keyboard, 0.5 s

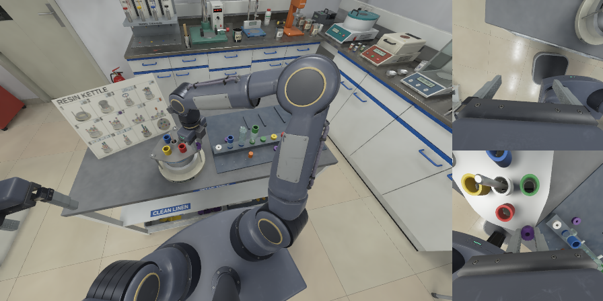R -119 493 373, 0 100 1, 47 0 88, 26. L -427 373 79, 0 100 0, 93 0 37, 110. Base. Head -22 55. Camera 659, 0 82 57, 100 0 0

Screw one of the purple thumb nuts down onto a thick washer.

R> s1 k1 e57 j1 x26
